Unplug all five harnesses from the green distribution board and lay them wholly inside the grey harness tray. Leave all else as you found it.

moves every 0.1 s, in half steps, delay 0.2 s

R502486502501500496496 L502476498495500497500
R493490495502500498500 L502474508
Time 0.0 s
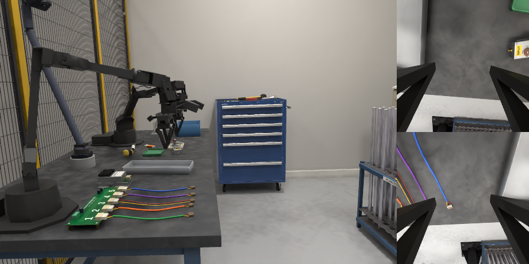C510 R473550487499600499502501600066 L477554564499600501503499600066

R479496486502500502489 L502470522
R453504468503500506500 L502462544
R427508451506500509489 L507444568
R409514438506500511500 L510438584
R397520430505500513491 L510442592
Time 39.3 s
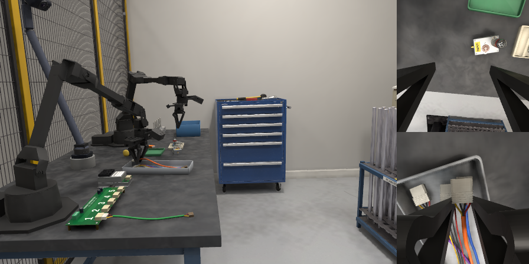C510 R438577536492600504536499593019 L477550586498600501502499600066

hold
hold
hold
R499490504
R498472502
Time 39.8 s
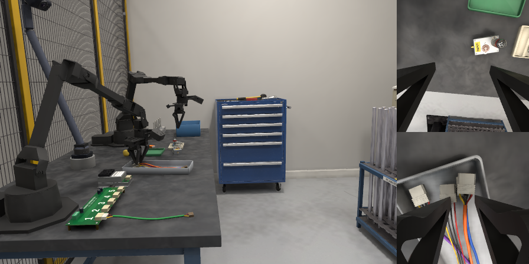C510 R438578536492600504537499593029 L477550586498600501502499600066

R498446500502500500504
R499408494
R503372483506498497500
R507376450509494496500
R512406412510492498500
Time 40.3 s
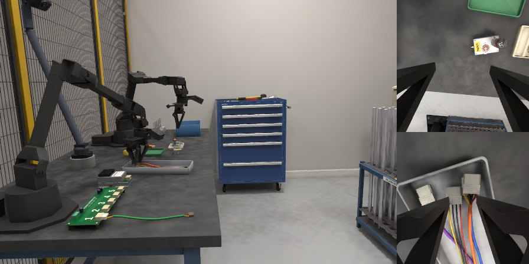C510 R437571534490599501536503593033 L477550586498600501502499600066

R513444379508490500500
R513470365507492503500
R508482362506492501500
R506486364506490501500
R505488365506490501500
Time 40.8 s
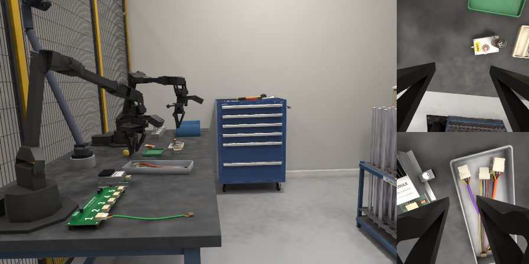C510 R439562514488599503529501596033 L477550586498600501502499600066

R506490362506490501500
R506492360504492501500
R506492360504492501500
R504494361504490501500
R503496359502490502500
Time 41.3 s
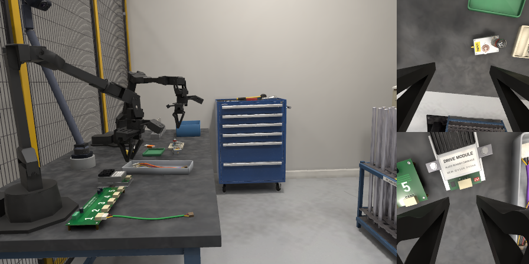C510 R440562483485599503520500598033 L477550586498600501502499600066

R503498357502490502500
R503498357502490502500
R503498357502490502500
R503498359500490502500
R503498357500492502500
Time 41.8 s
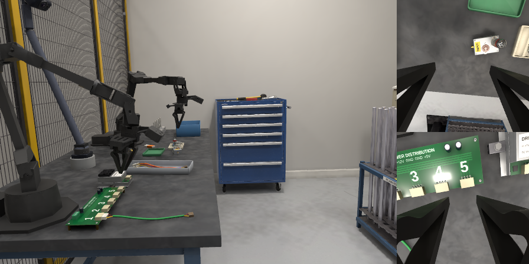C510 R442563455481598504511498599033 L477550586498600501502499600066

R501502359500492502500
R501516365500492502500
R499532378501492504500
R499548411501494504500
R499554443
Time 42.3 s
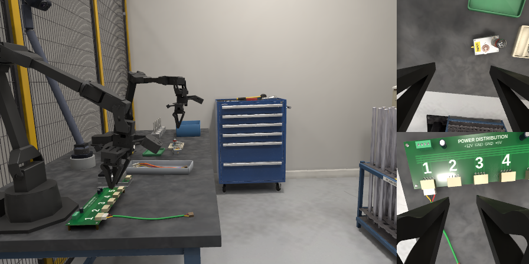C510 R442565430479598503504497600033 L477550586498600501502499600066

R499542474
R500524490
hold
hold
R501512496498498502500
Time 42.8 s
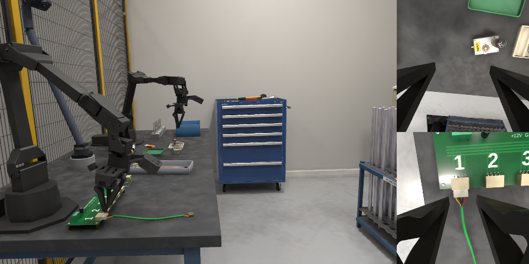C510 R442573421477597503502497600033 L477550586498600501502499600066

R501524496496498503500
R501534496
R502538498
R502534500
R502528500
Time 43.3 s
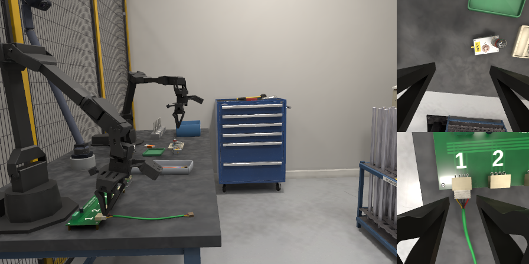C510 R442577420476597502502498600033 L477549586498600501502499600066

R502518502
hold
hold
hold
R502500500498500500467
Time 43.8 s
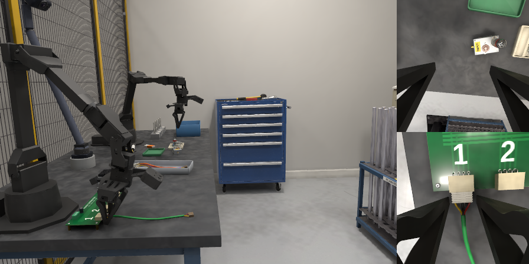C510 R442581420476597502502498600033 L477549586498600501502499600066

hold
hold
R502498500
hold
hold
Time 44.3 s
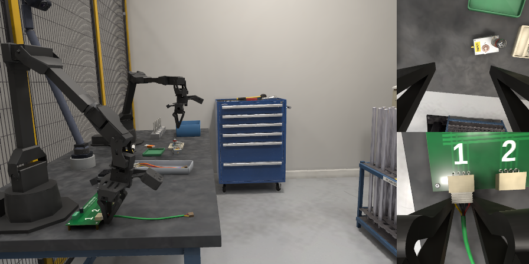C510 R442581420475597501502499600019 L477549586498600501502499600066

R517492503500500492500
R531486504501498485500
R544484504501498482500
R552480504500498480500
R556478506498498478500
R562478504
R566478506497498476500
R571476507
R573476506
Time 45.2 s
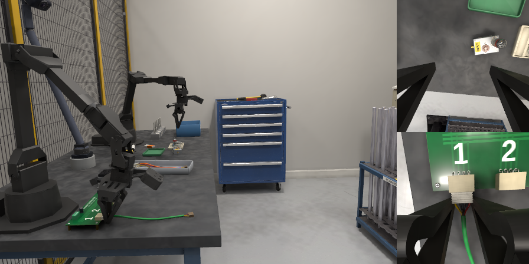C510 R442581420476597502501498600019 L477549586498600501502499600066

R573476506498498478500
hold
hold
hold
R512494500
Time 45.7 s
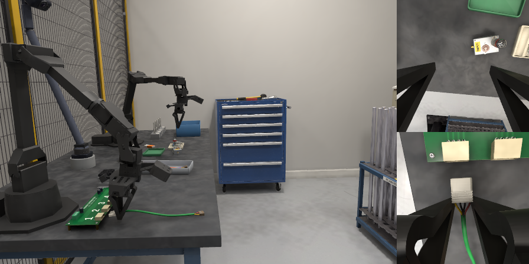C510 R450579421484599501500499600019 L477549586498600501502499600066

R512490500
R512474500
R512452500499502494500
R511414502499504494500
R511382506498506492500
R512362518500508492500
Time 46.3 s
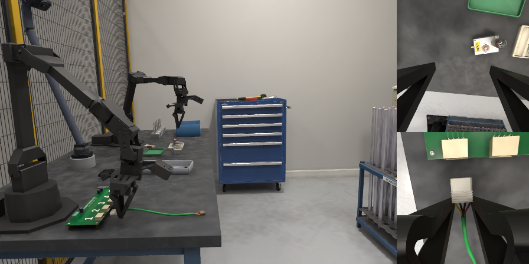C510 R450577421484599502501499600019 L477549586498600501502499600066

R510354533500508490500
R508354553500508490500
R508358572498508490500
R508372592498506492500
R507388609500506492500
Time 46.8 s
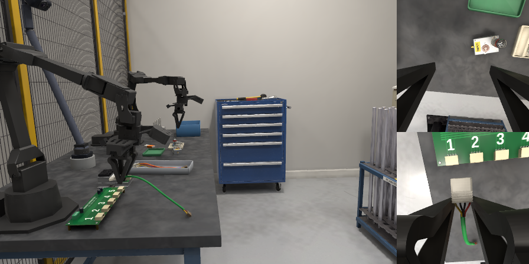C510 R451550428486599502508499600019 L477549586498600501502499600066

R505408623500504492500
R505426633500506492500
R505446642500504492500
R506462646502504491500
R508478647503504493500
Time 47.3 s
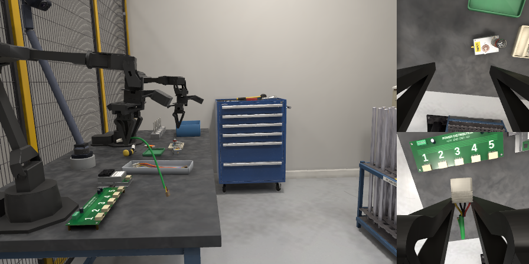C510 R452534452489599502514500599019 L477549586498600501502499600066

R508486647503506493500
R510488649
R511488651503502493500
R511488651503500495500
R508488649503500495500
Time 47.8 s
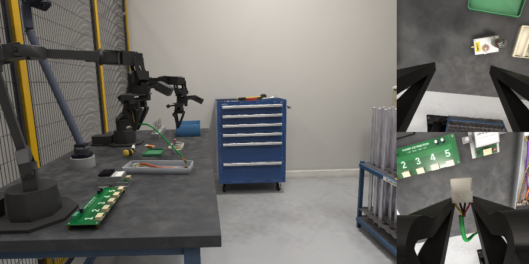C510 R452532481491600502519500598019 L477549586498600501502499600066

R507490643
R504492636
R503498622
R502508607
R503526589
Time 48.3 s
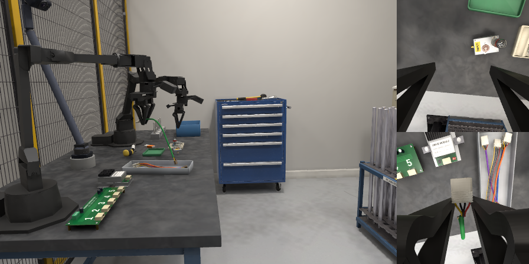C510 R453533508492600502519499598019 L477549586498600501502499600066

R502546573504500499500
R493570558
R478590547
R453606531
R433612521502500502500
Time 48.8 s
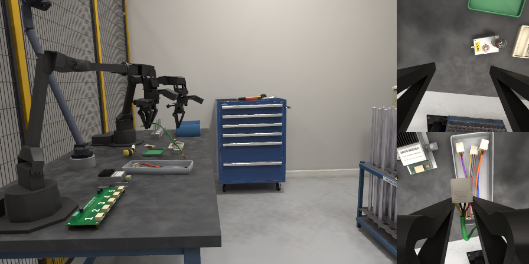C510 R452542521492600502519499598019 L477549586498600501502499600066

R425614514
R429610512
R447600508
R464586505
R482562503502500500500
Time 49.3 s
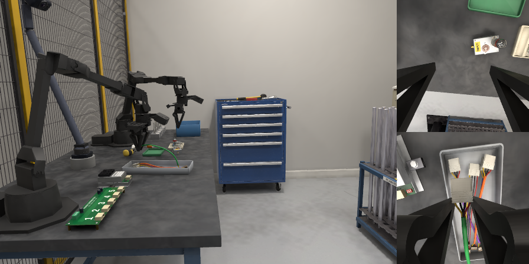C510 R439568525491600503519499598019 L477549586498600501502499600066

R494540503
R498520502
hold
hold
hold
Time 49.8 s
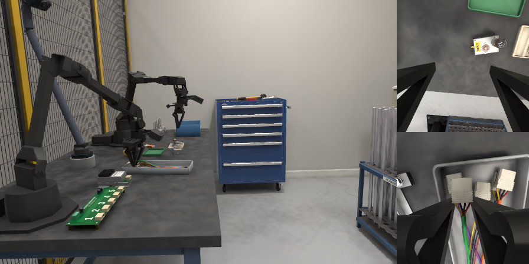C510 R436577525491600503519499598019 L477549586498600501502499600066

R501496504502500500510
hold
hold
R501496504
R501494504
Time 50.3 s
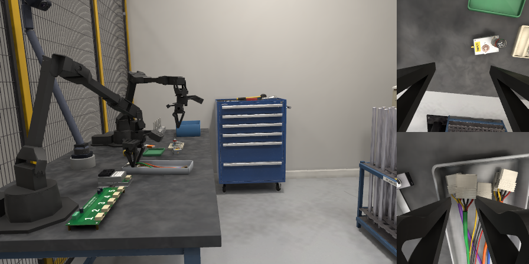C510 R436577525491600503519499598029 L477549586498600501502499600066

R501478504
R501458504502500500504
R501426504
R503390507506500497509
R504364509
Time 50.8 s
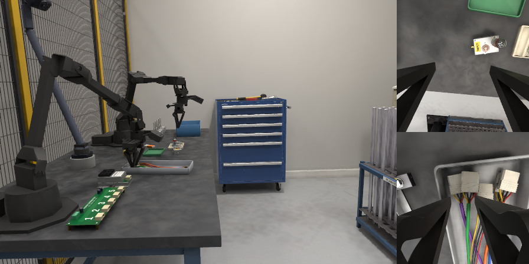C510 R436576524489599500519502598033 L477549586498600501502499600066

R504354509507500495518
R503354507
R503356506507500495518
R501372504
R501392504
